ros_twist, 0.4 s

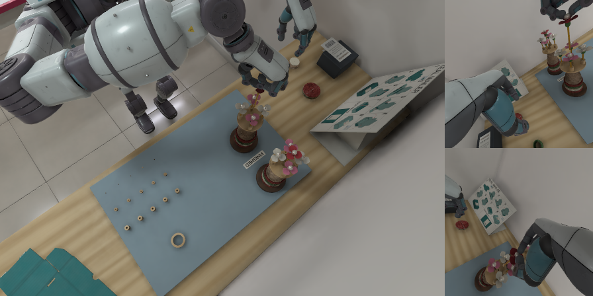R 783 119 379, 0 -2 -100, 86 51 -1, 0, tips 24 43 134, 27 68 135, 9 55 85. L 679 361 292, 0 -1 -100, -100 0 0, 36, tips 22 -19 153, 21 -97 155, 9 -54 93. Base. Camera 1005 -210 949, -25 24 -94, 62 79 4

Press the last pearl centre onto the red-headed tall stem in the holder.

right_twist: {linear: {x: -0.002, y: 0.005, z: -0.032}, angular: {x: 0.00, y: 0.00, z: 0.00}}
right_gripper: {position: 0.000}
right_thumb: {thumb_x: 0.000, thumb_y: 0.003, thumb_z: -0.004}
right_index: {index_x: 0.000, index_y: 0.000, index_z: 0.000}
right_middle: {middle_x: 0.000, middle_y: 0.000, middle_z: 0.000}
left_twist: {linear: {x: 0.000, y: 0.000, z: 0.000}, angular: {x: 0.00, y: 0.00, z: 0.00}}
left_gripper: {position: 0.037}
left_thumb: {thumb_x: 0.000, thumb_y: 0.000, thumb_z: 0.000}
left_index: {index_x: 0.000, index_y: 0.000, index_z: 0.000}
left_middle: {middle_x: 0.000, middle_y: 0.000, middle_z: 0.000}
cmd_vel: {linear: {x: 0.000, y: 0.000}, angular: {z: 0.000}}
